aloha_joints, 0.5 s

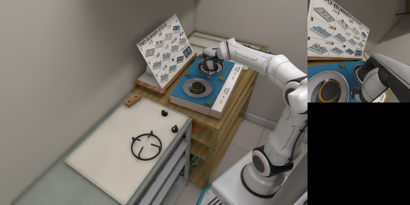R joints 19 -6 114 -20 32 8, 605 -188 152, 13 -6 -99, 88 -44 15, 32, tips 21 30 176, 21 104 178, 9 62 105, -14 58 94, -30 56 85. Torso joints 353. Base. Camera -77 595 942, 60 -36 -71, -58 -81 -8
[0.331, -0.103, 1.985, -0.341, 0.554, 0.133, 0.23, 0.021, 0.030, 0.176, 0.021, 0.104, 0.178, 0.009, 0.062, 0.105, -0.014, 0.058, 0.094, -0.030, 0.056, 0.085, 0.353, 0.000, 0.000, 0.000]

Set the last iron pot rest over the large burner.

[-0.082, -0.220, 2.128, -0.957, 0.839, 0.912, 0.23, 0.021, 0.029, 0.176, 0.021, 0.104, 0.177, 0.009, 0.062, 0.105, -0.014, 0.058, 0.094, -0.031, 0.056, 0.084, 0.353, 0.000, 0.000, 0.000]
